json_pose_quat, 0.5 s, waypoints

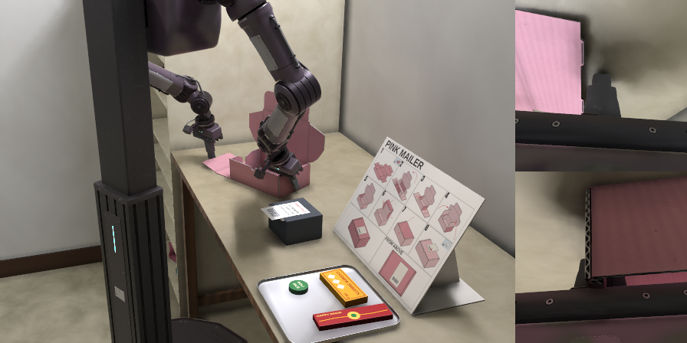R 427 -109 24, 52 0 -86, 0 100 0, 9. L 426 287 18, 17 0 -98, -1 100 0, 0. Base. Camera -938 -1311 827, 65 65 -38, 71 -71 0
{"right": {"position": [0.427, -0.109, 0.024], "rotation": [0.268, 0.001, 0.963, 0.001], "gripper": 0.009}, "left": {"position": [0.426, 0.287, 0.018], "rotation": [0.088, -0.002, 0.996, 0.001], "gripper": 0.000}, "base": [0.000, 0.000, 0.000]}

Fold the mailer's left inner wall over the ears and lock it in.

{"right": {"position": [0.427, -0.109, 0.021], "rotation": [0.272, 0.003, 0.962, 0.001], "gripper": 0.000}, "left": {"position": [0.426, 0.259, 0.038], "rotation": [0.087, -0.015, 0.992, -0.093]}}
